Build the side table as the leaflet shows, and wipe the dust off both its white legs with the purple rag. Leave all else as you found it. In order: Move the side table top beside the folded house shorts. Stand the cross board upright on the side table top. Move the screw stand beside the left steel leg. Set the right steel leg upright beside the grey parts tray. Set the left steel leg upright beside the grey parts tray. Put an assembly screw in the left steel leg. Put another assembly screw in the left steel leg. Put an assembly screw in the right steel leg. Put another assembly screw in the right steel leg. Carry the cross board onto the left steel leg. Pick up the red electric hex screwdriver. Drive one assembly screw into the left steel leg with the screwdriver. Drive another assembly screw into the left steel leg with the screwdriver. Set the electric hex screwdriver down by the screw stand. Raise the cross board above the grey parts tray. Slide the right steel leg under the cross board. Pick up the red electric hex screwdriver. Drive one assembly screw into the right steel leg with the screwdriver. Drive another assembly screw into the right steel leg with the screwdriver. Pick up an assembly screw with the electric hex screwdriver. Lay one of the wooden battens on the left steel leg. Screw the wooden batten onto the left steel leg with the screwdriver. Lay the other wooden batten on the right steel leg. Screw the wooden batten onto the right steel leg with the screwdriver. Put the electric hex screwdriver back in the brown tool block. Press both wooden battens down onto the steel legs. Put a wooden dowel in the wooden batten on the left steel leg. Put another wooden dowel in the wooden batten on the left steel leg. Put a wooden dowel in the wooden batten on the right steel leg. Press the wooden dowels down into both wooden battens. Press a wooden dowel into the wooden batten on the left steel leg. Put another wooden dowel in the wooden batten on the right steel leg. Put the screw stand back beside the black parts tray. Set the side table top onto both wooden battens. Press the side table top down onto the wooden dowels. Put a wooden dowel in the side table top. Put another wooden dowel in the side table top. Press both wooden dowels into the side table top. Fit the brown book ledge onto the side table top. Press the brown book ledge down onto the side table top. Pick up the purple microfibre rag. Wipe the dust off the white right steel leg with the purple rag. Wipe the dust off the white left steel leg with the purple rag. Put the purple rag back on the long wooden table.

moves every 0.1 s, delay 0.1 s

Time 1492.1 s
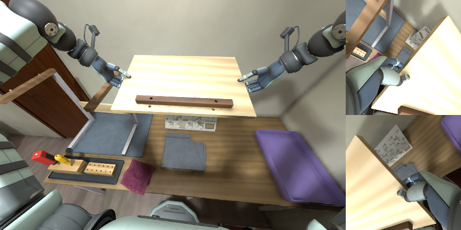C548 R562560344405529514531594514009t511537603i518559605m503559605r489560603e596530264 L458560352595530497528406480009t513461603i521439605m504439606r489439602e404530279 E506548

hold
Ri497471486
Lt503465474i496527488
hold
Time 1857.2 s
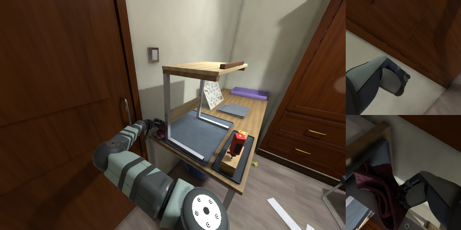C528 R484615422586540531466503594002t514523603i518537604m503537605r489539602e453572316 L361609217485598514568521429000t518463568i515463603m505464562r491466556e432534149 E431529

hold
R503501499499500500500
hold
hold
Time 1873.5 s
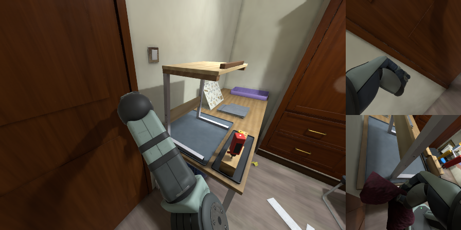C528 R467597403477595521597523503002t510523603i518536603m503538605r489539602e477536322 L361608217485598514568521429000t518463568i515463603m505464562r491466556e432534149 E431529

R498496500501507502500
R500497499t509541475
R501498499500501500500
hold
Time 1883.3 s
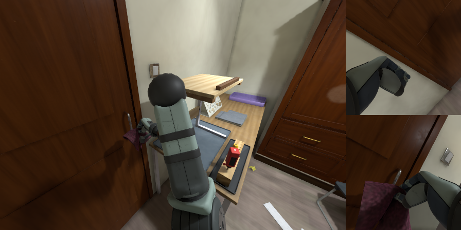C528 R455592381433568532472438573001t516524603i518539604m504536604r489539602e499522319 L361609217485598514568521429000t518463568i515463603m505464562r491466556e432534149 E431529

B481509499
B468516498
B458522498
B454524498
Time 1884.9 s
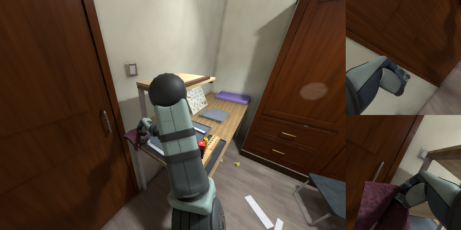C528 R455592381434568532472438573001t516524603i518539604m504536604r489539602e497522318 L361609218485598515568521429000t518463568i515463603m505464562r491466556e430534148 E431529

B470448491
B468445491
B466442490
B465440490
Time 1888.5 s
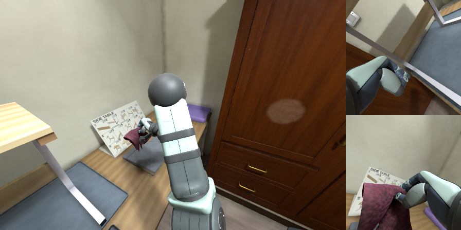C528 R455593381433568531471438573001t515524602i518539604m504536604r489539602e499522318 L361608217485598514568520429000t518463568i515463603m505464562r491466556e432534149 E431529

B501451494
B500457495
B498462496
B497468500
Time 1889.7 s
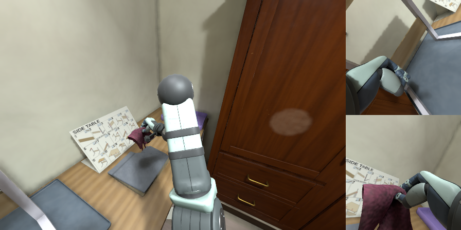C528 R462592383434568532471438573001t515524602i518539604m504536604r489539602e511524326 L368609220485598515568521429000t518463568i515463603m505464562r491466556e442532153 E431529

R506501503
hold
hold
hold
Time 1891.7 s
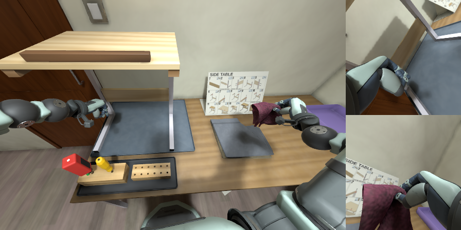C548 R617585341495568574550438560001t515524602i518539604m504536604r489539602e590517270 L428602344506598520471521407000t518463568i515463603m505464562r491466556e405526247 E492547

hold
hold
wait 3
R503499497 L502497499
R503493497e480487511 L503491499e497501513
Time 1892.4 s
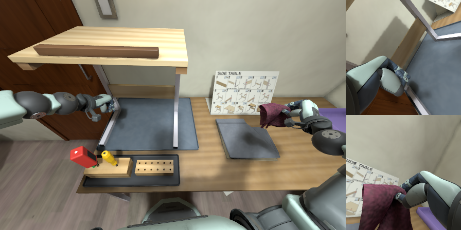C548 R620585337498568574552438559001t515524602i518539604m504536604r489539602e591516267 L432602347506598520468521408000t518463568i515463603m505464562r491466556e405525250 E494548

R502485497e481479512 L503483498e497492513
R502481497e482476512 L503479498e496489513
R503484496e481478512 L502482498e496492513
R503490497e481485512 L502489498e496498513
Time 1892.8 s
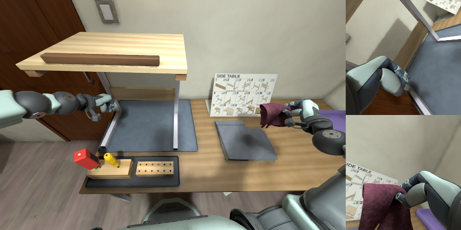C548 R620585337498568574552438559001t515524602i518539604m504536604r489539602e591516267 L432602347506598520468521408000t518463568i515463603m505464562r491466556e405525250 E494548

Re480492513 Le496506513
hold
hold
hold
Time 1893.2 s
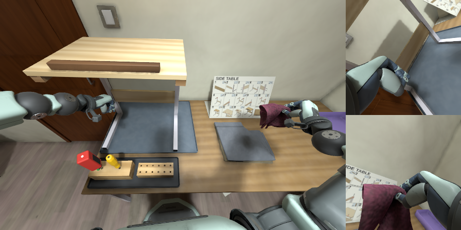C548 R621585337498568574552438559001t515524602i518539604m504536604r489539602e591517267 L432602347506598520468521408000t518463568i515463603m505464562r491466556e405526250 E494548

hold
hold
hold
B499502500
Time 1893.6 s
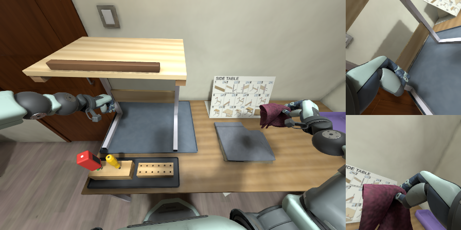C548 R621585337498568574552438559001t515524602i518539604m504536604r489539602e591517267 L432602347506598520468521408000t518463568i515463603m505464562r491466556e405525250 E494548

R503502497 B494510500
B487520499
B480531498
B473540499
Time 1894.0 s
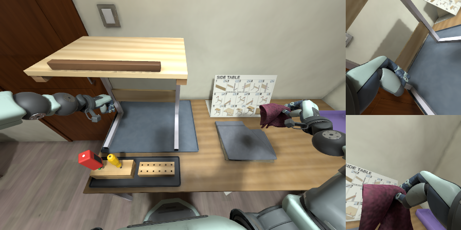C549 R619587336497568573552438559001t515524602i518539604m504536604r489539602e586516261 L430602345505598519468520407000t518463568i515463603m505464562r491466556e399526243 E494548

R496496488 B468546500
B465550500
R504503494 B464551500
R508507499 B466549499
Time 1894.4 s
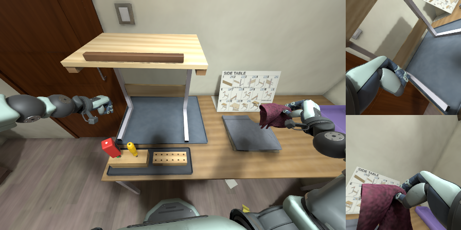C548 R619584336498567574551437558001t515524602i518539604m504536604r489539602e589516264 L431602345507598520468521408000t518463568i515463603m505464562r491466556e401526246 E494548

B468544500
B472537499
R502503503 B478528500
R495498504 B486519501
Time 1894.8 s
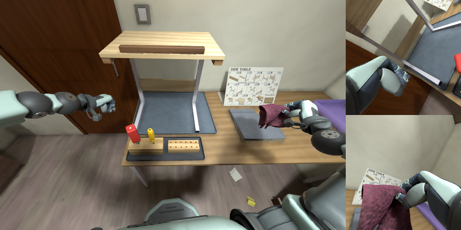C548 R619586339497567574553438558001t515524602i518539604m504536604r489539602e584516272 L430601350505598520468521408000t518463568i515463603m505464562r491466556e399527255 E494548

R490499509 B494510500
R492501510
hold
hold
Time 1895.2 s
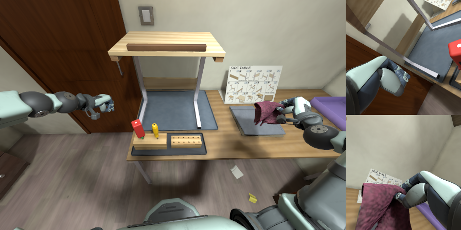C547 R616585342498568573552438559001t515524602i518539604m504536604r489539602e582516276 L427603352507598519468521407000t518463568i515463603m505464562r491466556e400528258 E494548

L503495495501500501500
hold
hold
hold
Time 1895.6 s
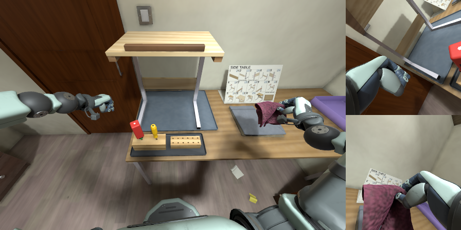C547 R615586342498568574552438558001t515524602i518539604m504536604r489539602e580515275 L427602351506598520468521408000t518463568i515463603m505464562r491466556e398528258 E494548

L500500500
hold
hold
hold
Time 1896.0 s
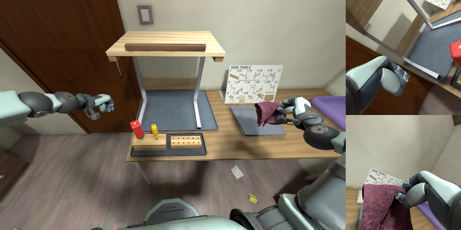C548 R615586342498568573552438559001t515524602i518539604m504536604r489539602e580515274 L427602351506598520468520408000t518463568i515463603m505464562r491466556e399528257 E494548

hold
L500500500
hold
hold
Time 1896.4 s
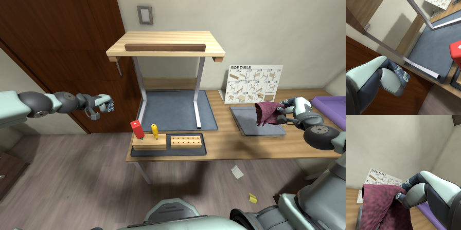C548 R615586342498568574552438559001t515524602i518539604m504536604r489539602e580515275 L427602351506598520468521408000t518463568i515463603m505464562r491466556e399528258 E494548

hold
hold
hold
hold
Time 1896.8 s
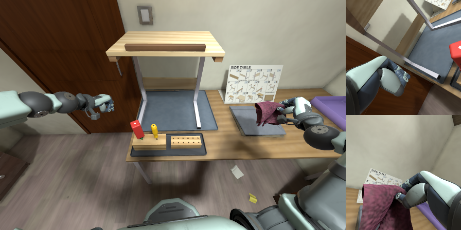C548 R615586342498568574552438559001t515524602i518539604m504536604r489539602e580515275 L427602351506598520468521408000t518463568i515463603m505464562r491466556e399528258 E494548

hold
R498502499499499500500
R495506499496498499500
R489513500492497498500
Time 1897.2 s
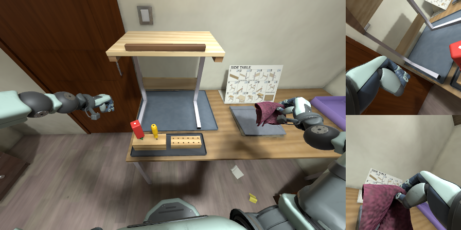C548 R615587342497569573551439560001t515524602i518539604m504536604r489539602e579515275 L427602351506598520468521408000t518463568i515463603m505464562r491466556e399528258 E494548

R483520500488495496500
R479526500484493496500
R477528501483493496500i495472480
R476529501482493495500
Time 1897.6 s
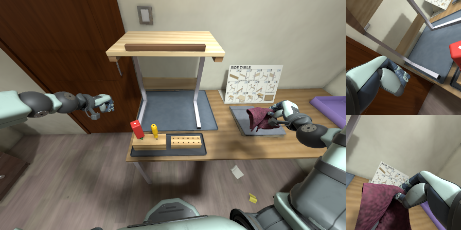C548 R607597342496582557543450575001t515524603i518539604m504536604r489539602e570516282 L427602351506598520468521408000t518463568i515463603m505464562r491466556e399528258 E494548

R477529500482493495500
R477529501482492495500
R476529501482492495500
R477530501483493496500
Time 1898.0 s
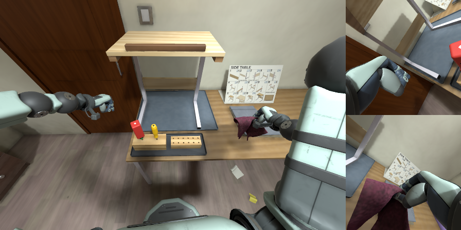C548 R597610342498594533530469590001t516523603i518539604m504535604r489539602e556521290 L427602351506598520468521408000t518463568i515463603m505464562r491466556e399528257 E494548

R478531501484493496500e468520519
R479534500487494497500
R481538498491496498500 L500499499
R486540497495498499500
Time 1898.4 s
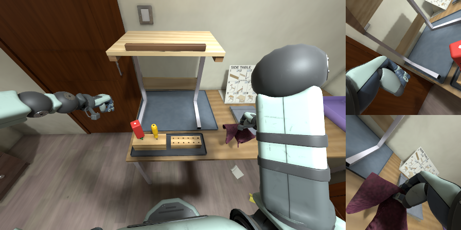C548 R588625342501599512520488597001t516523603i518538604m504535604r489539602e546529298 L427602351506598520468521408000t518463568i515463603m505464562r491466556e399528257 E494548

R489539496
R493527497t503541475
R497515498
R499507498
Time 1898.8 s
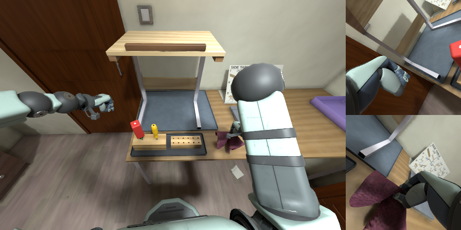C548 R583638340501600509519491598001t516523603i518538604m504535603r489539602e545537303 L427602351506598520468521408000t518463568i515463603m505464562r491466556e399528257 E494548

R500505498
R500510499
R500516500
R500520500
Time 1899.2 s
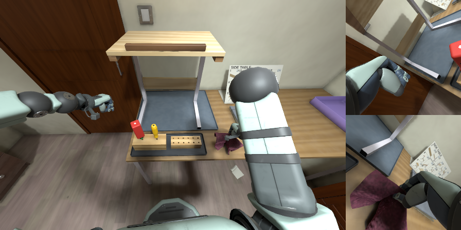C548 R583643340501600509519491598001t516523603i518538604m504535603r489539602e546542306 L427602351506598520468521408000t518463568i515463603m505464562r491466556e399528257 E494548

R500522499e499520510
R500522498
R500522499
R500521499
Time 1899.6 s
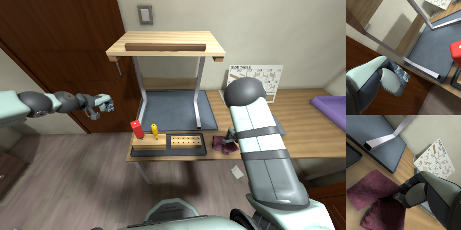C548 R583653340501600509519491598001t516523603i518538604m504535603r489539602e547550310 L427602351506598520468521408000t518463568i515463603m505464562r491466556e399528257 E494548

R500519499
R500513499
R500507499
hold
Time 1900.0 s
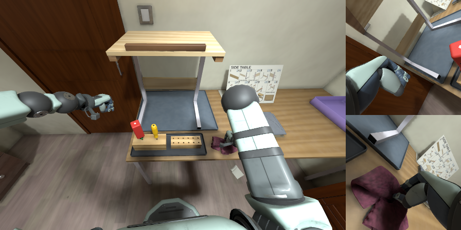C548 R583660341501600509519491598001t516523603i518538604m504535603r489539602e548555312 L427602351506598520468521408000t518463568i515463603m505464562r491466556e399528257 E494548

hold
hold
Rt502537480i496477485m501493494r499503501
Rt499520494i499498498m499511502r499512502
Rt497491502i501525503m499529503r497531501
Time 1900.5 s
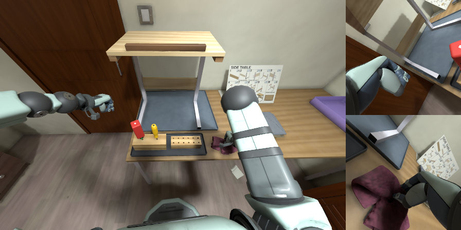C548 R583660341501600509519491598001t516523603i518539604m504536604r489540603e548555312 L427602351506598520468521408000t518463568i515463603m505464562r491466556e399528257 E494548

Rt497479502i500532501m500537502r500530500
Rt497474501i499530498m501531499r501519498
Rt498476498i499521497m501516498r502511498
Rt498482497i500508499m500505499r501506499
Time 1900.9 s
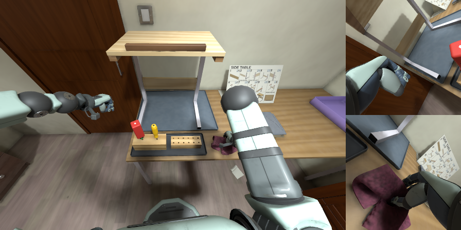C548 R583660341501600509519491598046t513511605i518569606m503571606r488570604e548555312 L427602351506598520468521408000t518463568i515463603m505464562r491466556e399528257 E494548

Rt499487497i500501500
Rt499492499i500498501
Rt500496500
Rt501501501
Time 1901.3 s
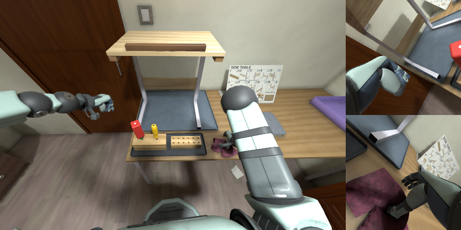C548 R583660340501600508519491598071t511493602i517576605m503576605r489575603e548555312 L427602351506598520468521408000t518463568i515463603m505464562r491466556e399528257 E494548

Rt502505501
Rt502506501
Rt502507501
R501499499t502507501
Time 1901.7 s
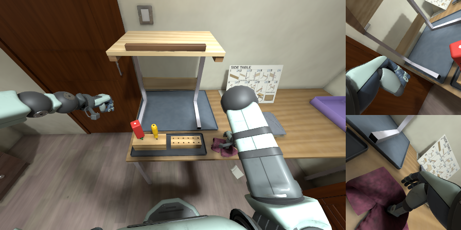C548 R583660340501600508519491598066t512497603i517576605m503576605r489576603e548555312 L427602351506598520468521408000t518463568i515463603m505464562r491466556e399528257 E494548

R501497499t502506501
R501491500t501505501
R501483500
R502478500
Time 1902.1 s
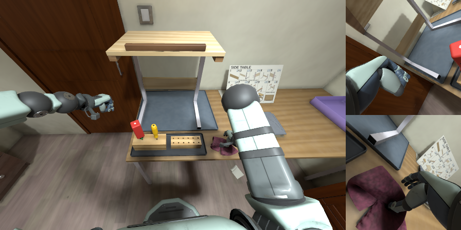C548 R583658340501600509519491598060t513503604i517576605m503576605r489576603e547554311 L427602351506598520468521408000t518463568i515463603m505464562r491466556e399528257 E494548

R502474500t499500500
R502474500t499499500
R501475500
R501481500e493489494
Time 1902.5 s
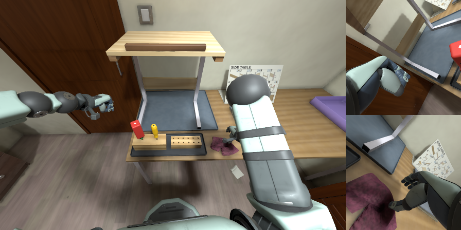C548 R583646341501600509519491598059t513504605i517576605m503576605r489576603e546543307 L427602351506598520468521408000t518463568i515463603m505464562r491466556e399528257 E494548

R501488500e494494497
R501493499
R503493499501500500500
R506487498503501500500
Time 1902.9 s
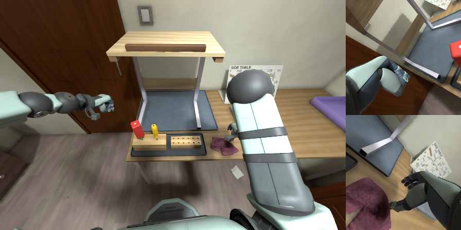C548 R584642341501600509519491598060t513504605i517576605m503576605r489576603e545540305 L427603351506598520468521408000t518463568i515463603m505464562r491466556e399528257 E494548

R510476498505502501500
R513467497507503502500
R515463497508503503500
R516461497508503503500
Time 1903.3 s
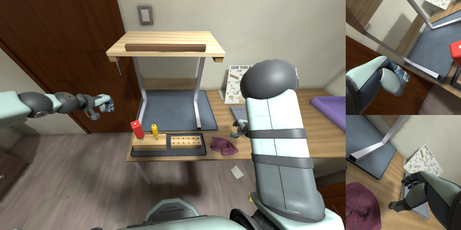C548 R588631341500598517523483596060t513504605i517576605m503576605r489576603e549534302 L427602351506598520468521408000t518463568i515463603m505464562r491466556e399528257 E494548

R516461497508503502500
R515462497508503502500
R513465497507503502500
R511472498506502502500e503488486
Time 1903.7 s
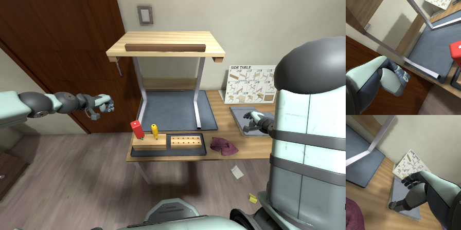C548 R594614340498596529528473592060t513504605i517576605m503576605r489576603e555523293 L427602351506598520468521408000t518463568i515463603m505464562r491466556e399528257 E494548

R507483499504501501500
R503492499502501500500
hold
hold
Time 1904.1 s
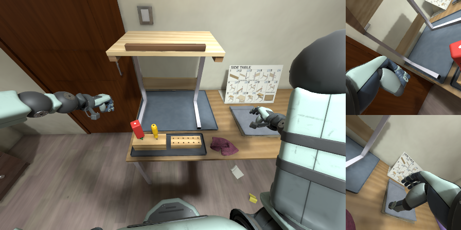C548 R596608341497594534530468590060t513504605i517576605m503576605r489576603e556519288 L427602351506598520468521408000t518463568i515463603m505464562r491466556e399528257 E494548

hold
hold
hold
hold
